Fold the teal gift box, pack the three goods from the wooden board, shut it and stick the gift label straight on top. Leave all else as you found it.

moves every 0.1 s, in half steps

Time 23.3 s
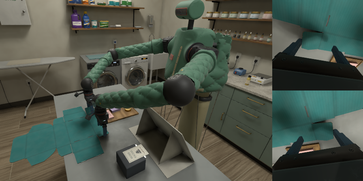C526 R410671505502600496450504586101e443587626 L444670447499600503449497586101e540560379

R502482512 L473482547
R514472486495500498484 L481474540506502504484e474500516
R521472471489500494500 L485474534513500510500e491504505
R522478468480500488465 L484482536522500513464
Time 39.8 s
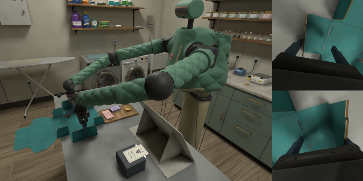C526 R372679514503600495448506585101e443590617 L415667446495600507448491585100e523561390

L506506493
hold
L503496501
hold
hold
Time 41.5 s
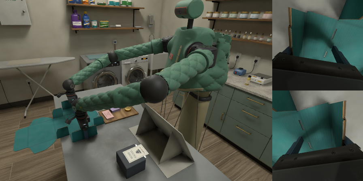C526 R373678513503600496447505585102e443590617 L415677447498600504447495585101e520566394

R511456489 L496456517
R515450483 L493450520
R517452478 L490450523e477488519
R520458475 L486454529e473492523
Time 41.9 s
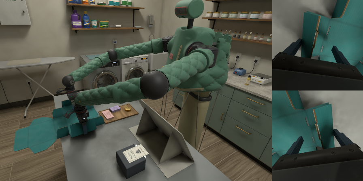C526 R374668511503600496447505585102e442586618 L413668449498600504447495585101e519562394

R523462470 L481460533
R524468467 L480468536
R526470462e497492460 L477468541
R527478459e499496458 L476476544
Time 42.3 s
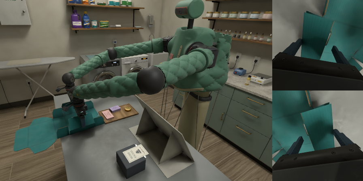C526 R378661505502600497447504585102e441582615 L410661456498600504447496585101e516559397

R529482459e501506459 L475482542
R521492471 L484492530
hold
hold
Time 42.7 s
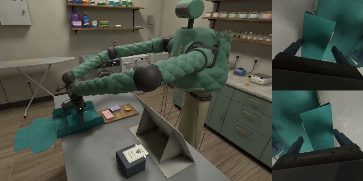C526 R381659501503600497448504585101e441581612 L407659460498600504447496585100e512558400

R490510523 L520510475
R476514550494498500500 L535512446
R485498568490500513500 L526496428505500496500e527512475
R513468566485502527491 L499468436505500490493e500504500
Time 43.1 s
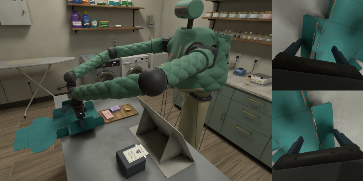C526 R378660510497600493447504585101e442582621 L410660449500600506447495585100e518558395

R540460564483502534500e512486615 L472460451504500488500e469508525
R562472555481500535481e518492607 L455470462503502486484e450522547
R575482544481500535500 L439480465503502486500e432528567
R578496534483500532487 L435494470503500486488
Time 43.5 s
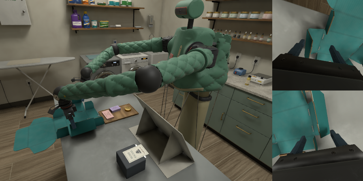C526 R391655520471594481447501585071e446578647 L400654440510599508447498585074e513559400

R572502526481500533500 L429500472503500486500
R564510520481500533485 L433506477505500485475
R553516514482500531500 L443516486507500484500
R547522510482500531486 L455528494509500484486
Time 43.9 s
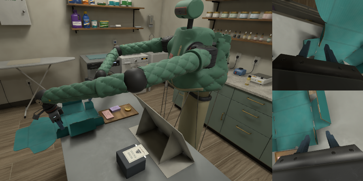C526 R402658524451581469447500585043e452584662 L386657436521597513447500585037e500566416

R536526503481500529500 L470534501508500486500
R528530500482500526491e522556513 L489536504503500492494
R512534491486500520500e513548495 L502538506501500497500
R493536481 L510538505
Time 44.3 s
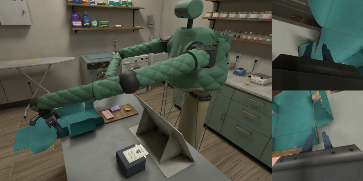C526 R406664523438568461447500585031e457595667 L383665437527595516447500585030e492575429

R484530480 L512530504
R489514489
L504498500
R503496501500500500484 L504494500500500500484
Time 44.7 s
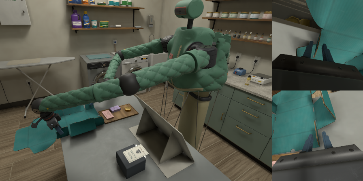C526 R404668522438568461447500585031e457598664 L383668438526595516447500585030e492578430

hold
L505496502
R503496497
R503496497500500500486 L506498500500500500486
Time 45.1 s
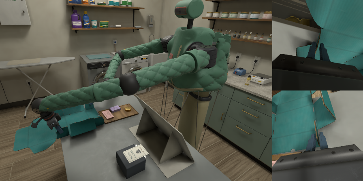C526 R404668522438568461447500585005e457598664 L383668438527595516447500585005e492578430

hold
hold
R499496498506500493500 L506494498495500508500
R495492493512500482500 L507490502486500518500e511478479
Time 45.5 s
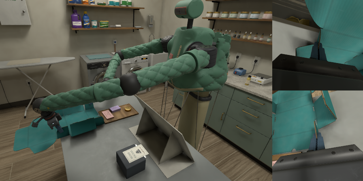C526 R404667521441571462447501585002e456597663 L384668438523596515447500585002e493577428

R491488488518500474500 L511486502481500529500
R489488489521500471500 L515484505480500531500
R487490490522500468500e466454440 L518486508481502533500
R486490491521502466500 L517486511479502534500
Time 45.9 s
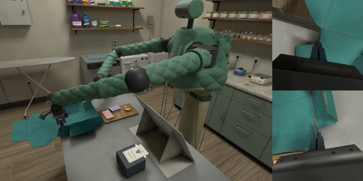C526 R401666520456585472447500585002e450587655 L386666439504600502446501584002e502566413

R485492489522502468500 L517488511481502533500
R483494489520502469500 L518488512480502531500e519474478
R482496488519502467500 L520490514480502531500e515470483
R482500488519502467500 L523492515480502531500e508476488
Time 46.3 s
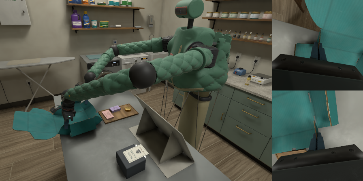C526 R397664517481597488447500585002e445581644 L390664441477596484446501584002e508556405

R482502486520502469500 L523494515482502531500e506484493
R482504486520502469500 L523494515484504530500
R482506486520502469500 L524496517489504521500
R482510486519502471500 L524500518
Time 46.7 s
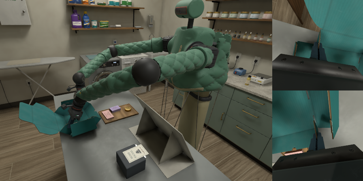C526 R393663515506600504446500584002e442579628 L394664443460588474446500584002e511551402

R481512484514502480500 L528504523500504500500
R475516480 L535508529e492510507
R470524477e501522442 L540516538
R467530476 L543526539
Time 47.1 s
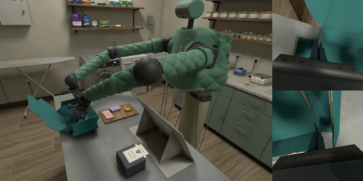C526 R388665512514599509445500584003e441581616 L400665446458587473445500584003e512551400

R470536477 L540532536
R474540478 L536538533
R483536485 L525534527
R493528492
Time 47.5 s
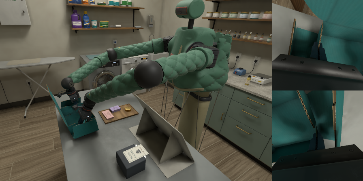C526 R383669508514599509446500584003e442583608 L405669450459587474446500584003e513553400

hold
hold
R505514502497502503528
hold
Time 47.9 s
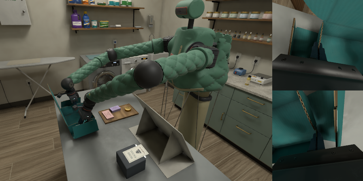C526 R382670508513599508446500584002e442584608 L405670450459587474446500584002e513553400

hold
hold
hold
R503478503496500506500
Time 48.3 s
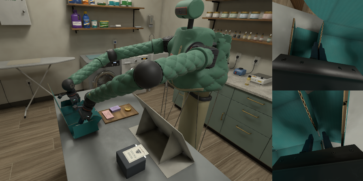C526 R383672508513599508446500584031e442585608 L405670451459588474447500585002e513553399

R505454502494498511504
R506436504491494514500e494472524
R506432504491492514506
R518424512491494510500
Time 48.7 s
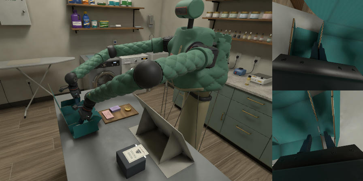C526 R384659508502600502443500582041e441578617 L405670451459588475447500585002e513553400

R534412526494498507510
R534428526497528503500e498472535
R519460516500570500519e499486509
R506490504499600498500
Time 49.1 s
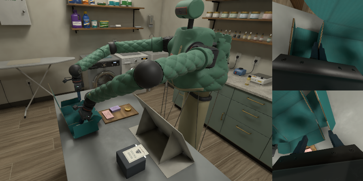C526 R389648512500600500471500596070e441572626 L405670451459588475447500585002e513554399

R502500499500608500523
R502498499500610500500e500514483
R503498501500610500519
R501496504500610500500
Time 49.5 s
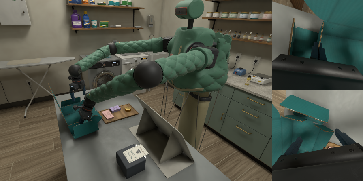C526 R389648512500600500547500588110e441573627 L405670451459588475447500585002e513554399

R503500503500608500500e501516485
R504514505495584504500
R509538507490538513500
R510556509490510513500
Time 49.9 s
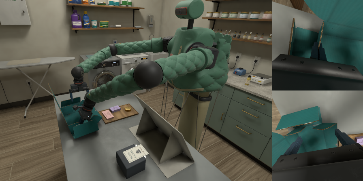C526 R390653513494600497582506557110e442576630 L405670451459588475447500585002e513554399

R504556505
R491538493
R476508482e497510454
R466488472e496500446
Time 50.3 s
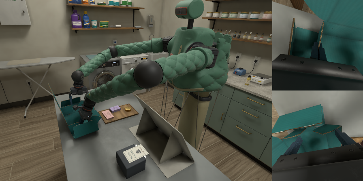C526 R387659510494600495582508557110e442581628 L405670451459588475447500585002e513554399

R461492472e497506441
R461502472500500500500e496512435
R461512472501500497482e497514426
R471520479504500494500
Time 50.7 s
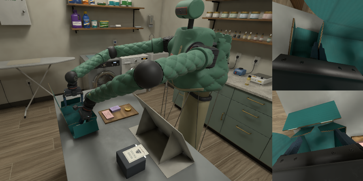C526 R379659505496600497582505557110e441580618 L405670451459588475447500585002e513554400

R486522491505500492466
R498518501504500494500
R506520504 L503510501501500497528
R504520505 L503508501
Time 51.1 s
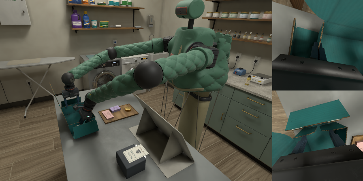C526 R377660504499600500582500557076e441581612 L405670451458587475447500585002e513554400

hold
hold
L501498502501500497510
L508472505503498497500
